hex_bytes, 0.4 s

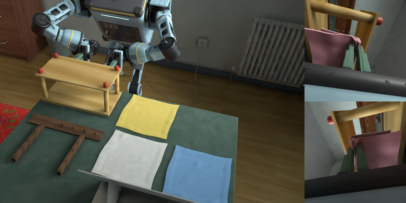R -350 863 1323, -26 -15 -95, -4 99 -14, 8. L -159 862 1270, -26 -13 -96, 2 -99 13, 8. Base. Camera 981, 4 65 76, 100 -7 0

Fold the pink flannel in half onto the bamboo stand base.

83C83A81796D801806F077C37CC8186907F57FFF19800800800
